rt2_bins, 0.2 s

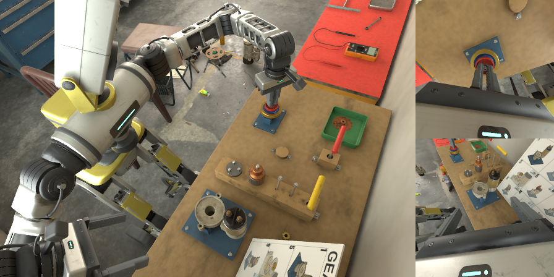R 313 -243 216, 47 67 -58, 88 -40 25, 110. L 418 312 92, 0 0 -100, -63 -77 0, 9. Base. Camera 559 -257 731, -34 46 -82, 88 46 -11

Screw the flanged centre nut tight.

0 128 128 128 128 128 128 0 128 128 128 128 128 43 255 128 128 128
